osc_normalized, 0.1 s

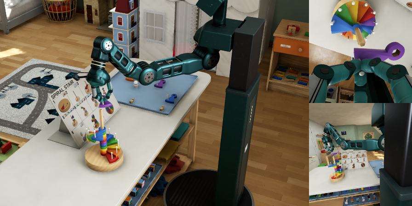R 378 479 346, -2 -15 -99, -6 -99 15, 0, tips 0 -7 152, 6 4 152, -8 5 152. Base. Camera -529 1862 1327, 37 -77 -52, -90 -43 1

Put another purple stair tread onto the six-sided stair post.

[-0.038, 0.034, -0.006, 0.019, -0.007, 0.015, 1.00, 0.000, 0.000, 0.000, 0.000, 0.000, 0.000, 0.000, 0.000, 0.000, 0.000, 0.000, 0.000]
